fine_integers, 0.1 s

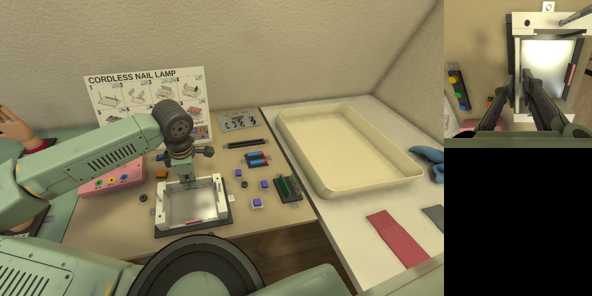R 537 -15 66, 1 0 -100, -99 14 -1, 18. Base. Camera 231 -25 546, 63 -21 -75, -31 -95 0
53715,-1508,6635,-20626,23639,-100,1802,0,0,0

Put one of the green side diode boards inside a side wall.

53464,-2392,10779,-21618,22764,-37,2108,-21,23,1
